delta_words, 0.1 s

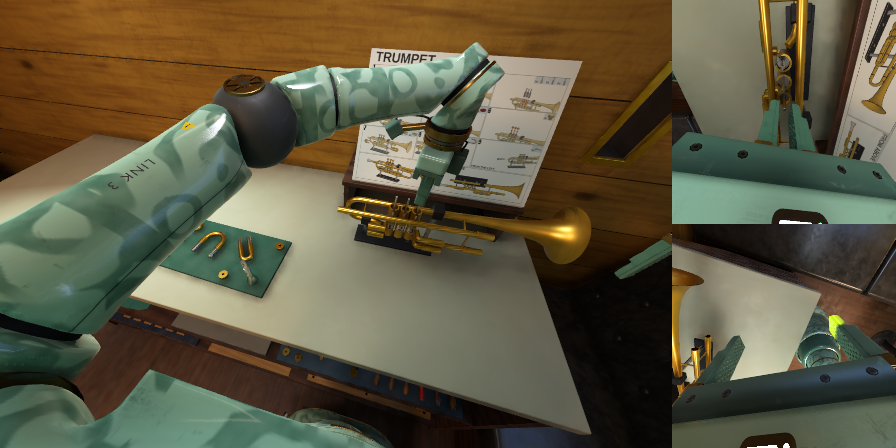R 423 283 110, 0 100 -1, 26 -1 -97, 110. L 178 320 364, -1 100 0, 50 0 87, 13. Base. Head 15 48. Camera 523, 0 74 67, 100 0 0

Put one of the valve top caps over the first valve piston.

R right 0 L left 20 up 29 ccw 2 open 19 B500500500 E499500
